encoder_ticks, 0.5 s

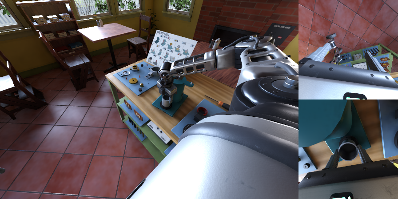R joints 74 76 -101 102 -109 70 -54, 368 -441 863, -2 -18 -98, -100 9 0, 54. L joints 69 62 -68 124 -96 98 -61, 359 240 1004, -1 0 -100, 87 -50 0, 110. Torso joints 470. Base. Head -42 47. Camera 99 -53 1343, 51 -46 -73, -67 -74 0
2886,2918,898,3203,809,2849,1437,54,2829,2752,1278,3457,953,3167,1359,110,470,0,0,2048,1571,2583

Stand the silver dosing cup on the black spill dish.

2878,2914,896,3196,806,2838,1438,66,2829,2752,1278,3457,953,3167,1359,110,470,0,0,2048,1571,2583
